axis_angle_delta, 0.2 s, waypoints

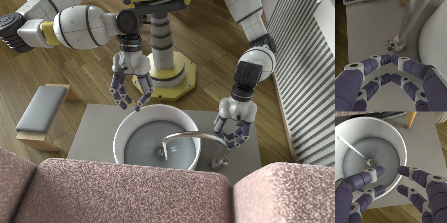R 722 -167 270, 45 -14 -88, -30 -96 0, 34, tips 29 -30 235, 29 29 235, -29 29 234, -29 -30 234. L 885 255 122, 37 -12 -92, -31 -95 0, 0, tips 29 10 234, 29 -11 234, -29 -10 234, -29 11 233. Camera 1231 -24 982, -53 1 -85, 9 99 -4

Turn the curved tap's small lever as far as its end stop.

right position: 0.0 0.0 0.0; rotation: -0.99 0.13 0.02 0.1; thumb: 0.0 0.0 0.0; index: 0.0 -0.1 -0.1; middle: 0.0 0.1 0.1; ring: 0.0 0.0 0.0
left position: -2.2 0.6 2.4; rotation: -0.02 0.97 -0.24 0.3; gripper: 3.4; thumb: 0.0 2.0 0.0; index: 0.0 -2.5 0.0; middle: 0.0 -2.6 0.1; ring: 0.0 2.6 0.1
